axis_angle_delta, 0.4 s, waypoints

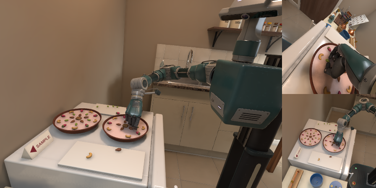R 427 -39 35, 1 -1 -100, -1 100 -1, 7, tips 18 31 106, 18 61 108, 6 44 68, -9 41 60, -22 41 54. Base. Camera 369 580 432, 8 -94 -33, -99 -11 9

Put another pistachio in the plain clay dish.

position: 8.9 -11.2 1.6; rotation: -0.01 -0.01 -1.00 19.5; gripper: 0.7; thumb: 0.0 -0.1 0.0; index: 0.0 0.3 0.0; middle: 0.0 -0.1 0.6; ring: -0.1 -0.1 0.5; little: 0.0 -0.1 0.4
base: 0.0 0.0 0.0
